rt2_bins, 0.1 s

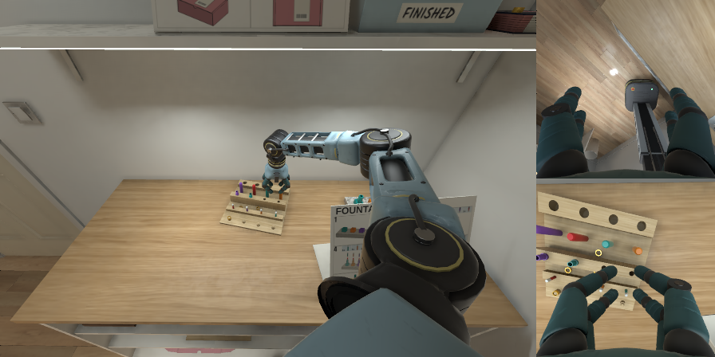R 497 -501 122, 9 -10 -99, -73 -69 1, 21, tips 19 -18 131, 19 19 131, -19 18 131, -19 -19 131. L 509 213 386, 0 0 -100, 0 -100 0, 112, tips 19 66 131, 19 -66 131, -19 -66 131, -19 66 131. Base. Head -46 41. Camera 113 -62 682, 52 -54 -66, -72 -70 0

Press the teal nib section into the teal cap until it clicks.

0 141 141 125 128 127 127 207 128 128 128 128 128 128 128 128 128 128 128 128 128 128 128 128 128 128 0 128 128 128 128 128 128 128 128 128 128 128 128 128 128 128 128 128
